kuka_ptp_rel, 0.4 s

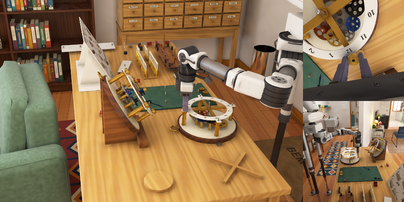R joints -60 93 84 117 85 94 136, 674 12 111, 0 1 -100, 22 97 1, 24. Torso joints 606. Base. Camera 1021 1296 848, -14 -87 -48, -99 15 2

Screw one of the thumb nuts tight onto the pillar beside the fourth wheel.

PTP_REL {A1 0.10, A2 -0.32, A3 -0.19, A4 -0.16, A5 0.00, A6 0.41, A7 18.12}
GRIP(39.5)
